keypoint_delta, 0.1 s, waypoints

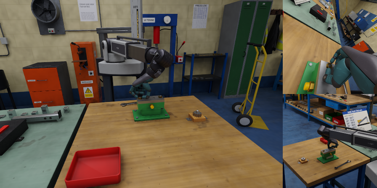R -12 299 715, 0 100 0, -98 0 22, 6, tips 18 30 104, 18 65 105, 6 36 87, -9 31 79, -18 32 70. Base. Camera 394, -1 36 93, 100 2 0

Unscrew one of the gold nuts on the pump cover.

R499501499496499502505499500t500500500i500498499m500500500r500500499l500500500 B500500500
